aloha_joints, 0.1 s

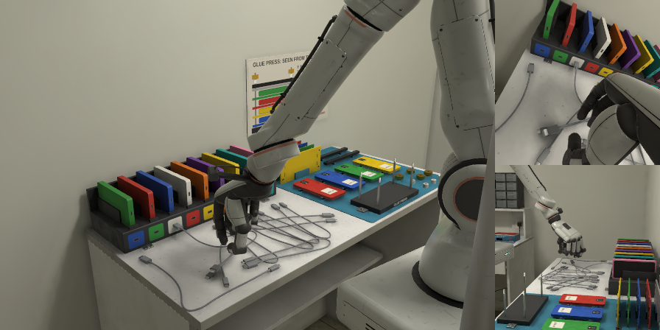R joints -32 8 137 -77 19 107, 476 227 47, -7 15 -99, 98 -17 -9, 15, tips 24 41 155, 24 93 156, 9 62 105, -14 57 94, -30 56 84. Torso joints 518. Base. Camera -317 684 572, 79 -51 -34, -55 -84 -2
[-0.563, 0.148, 2.399, -1.336, 0.330, 1.870, 0.11, 0.024, 0.041, 0.155, 0.024, 0.093, 0.156, 0.009, 0.062, 0.105, -0.014, 0.057, 0.094, -0.030, 0.056, 0.084, 0.518, 0.000, 0.000, 0.000]

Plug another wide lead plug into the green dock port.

[-0.490, 0.156, 2.393, -1.415, 0.139, 1.793, 0.11, 0.025, 0.040, 0.154, 0.024, 0.093, 0.156, 0.009, 0.062, 0.105, -0.014, 0.057, 0.093, -0.030, 0.056, 0.084, 0.518, 0.000, 0.000, 0.000]
